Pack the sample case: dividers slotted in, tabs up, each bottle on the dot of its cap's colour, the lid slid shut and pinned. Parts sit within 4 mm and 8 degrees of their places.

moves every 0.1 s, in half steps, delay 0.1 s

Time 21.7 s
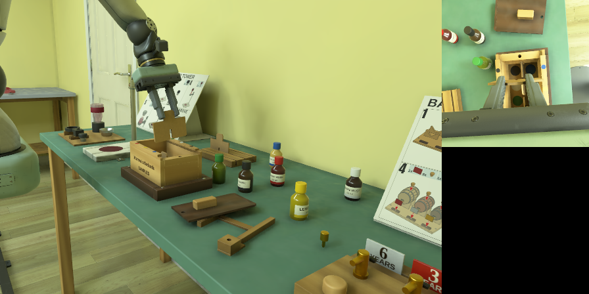C515 R468540471534590473421511439031e388426459

R498504500
R500500500
hold
hold
hold
R500506500
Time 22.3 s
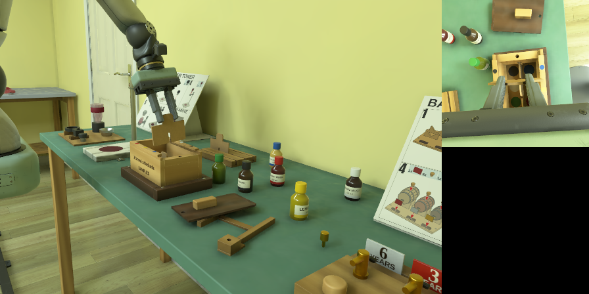C515 R467542471533590472421510440031e389426460

R498514498502498502500
R496518497
R494518497
R498522500498500502500e518506504
R504526503495500505500
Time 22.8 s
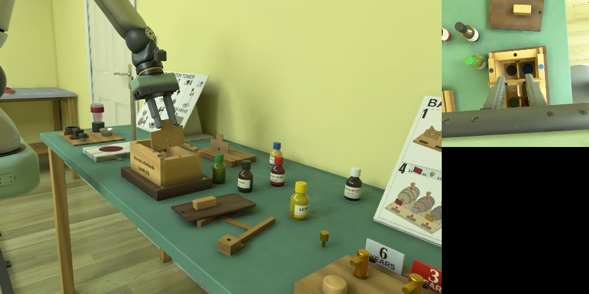C515 R467546470533591473421510439031e391427461

R506534503492500511500
R505542505492500511500
R504542503495500507500
R502538502497500504500
R500534500
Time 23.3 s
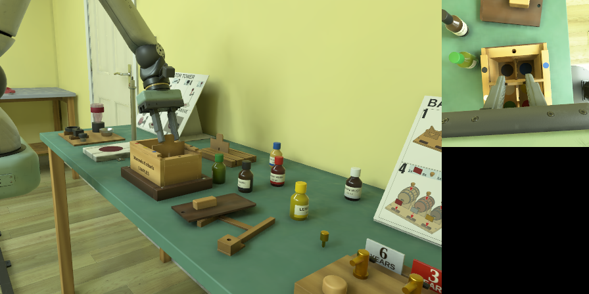C515 R468556471525591467421500439031e401432466

R500536500
R500538500
R500538500
R500532500
R500524500
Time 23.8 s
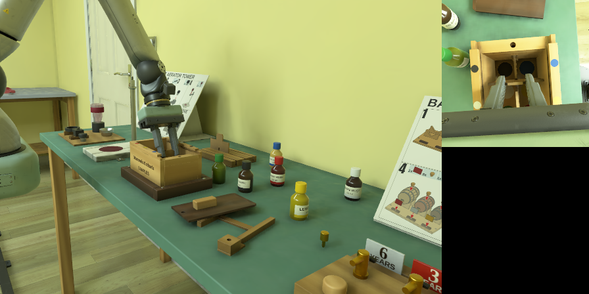C515 R468566471525591467421500439031e408436472

hold
R500504500
hold
hold
R500500500500500500510
hold
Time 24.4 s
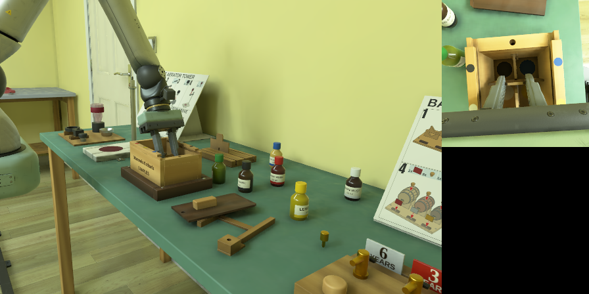C515 R468569471525591467421500439031e409438474

hold
hold
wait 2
R500482500
R500462500
R500444500
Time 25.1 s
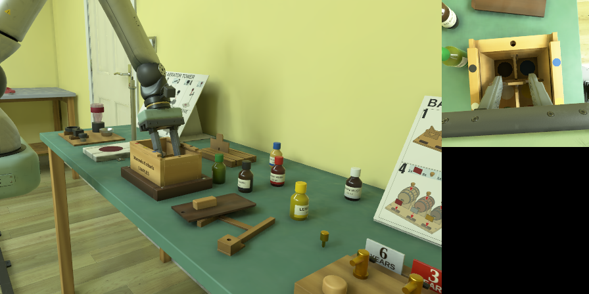C515 R468566471525591467421500439041e408437473

R501436504
R505440521
R514454544
R522472572500498500500
R527482593500498500487
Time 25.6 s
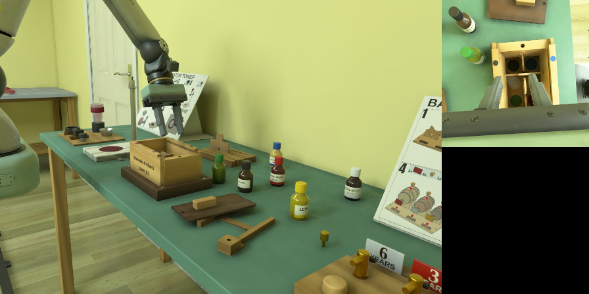C515 R470551478525591468421500439041e401432467

R532490601498498500500e531526539
R534498604498496500500
R532502601
R532504603500496500500
R534508604
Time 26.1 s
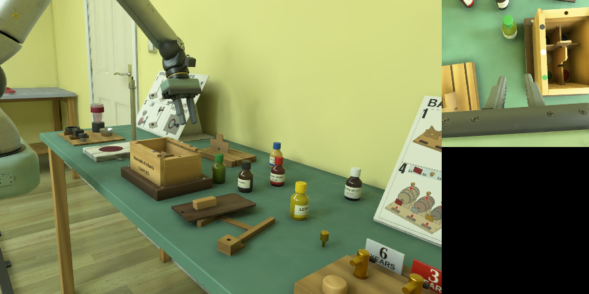C515 R479549506526591467422499437028e408439479

R534512604500496498500
R532514601
R533514599500496500500
R535518600
R535522594500498498500e533576551
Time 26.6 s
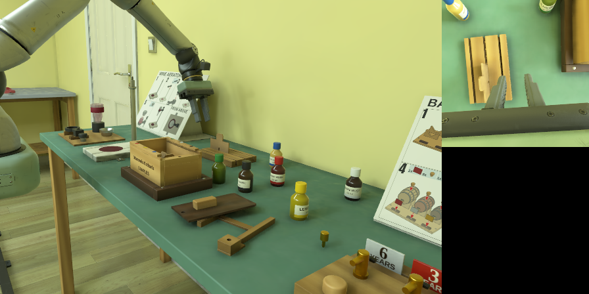C515 R488553535527591468425499434028e417454495

R531524579
R526524558
R517522535502498500500
R512518516
R507510505
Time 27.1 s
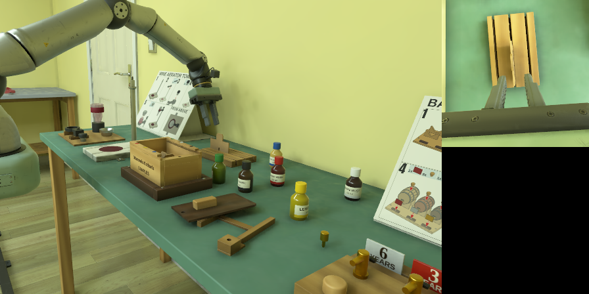C515 R495559551527591468425499434028e424473506

hold
hold
hold
R505514495
R509528491
R512538488
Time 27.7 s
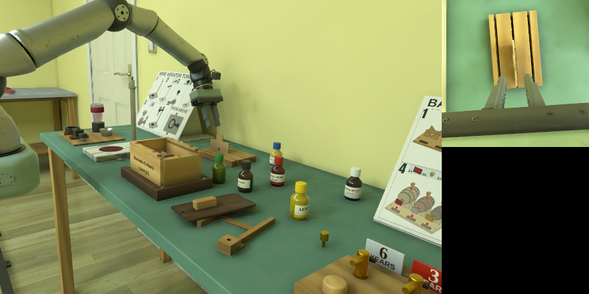C515 R496561551528591469425500433028e425474506

R512540486
R510534487
R507524491
hold
hold
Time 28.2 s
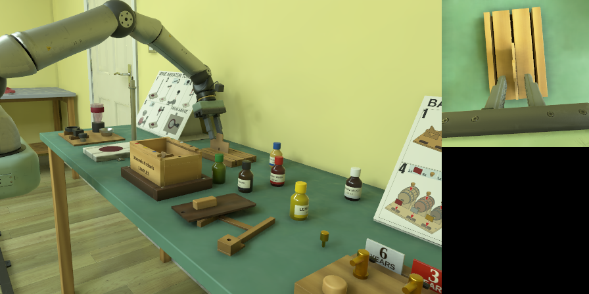C515 R499570548528591469425500433028e427478507

R500500500500500500472
hold
hold
hold
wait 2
R500484500
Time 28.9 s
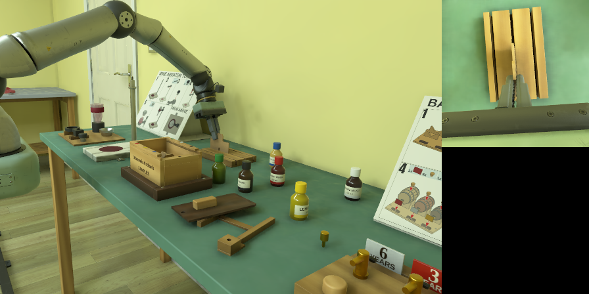C515 R499571548528591469425500433003e427479507

R498466498500498500500
R493448489500494500500
R487440478500488500500
R479442463502478500500
R473452450502470502500
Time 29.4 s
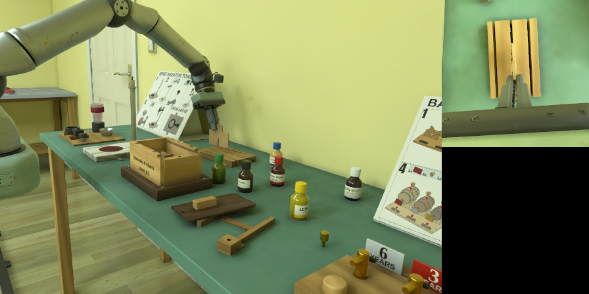C515 R498560546529591470429500430003e425469503

R470462443500466502500e473418434
R469468447502464502500
R469472447501466504500
R469476449499466504500
R470478451500464502500
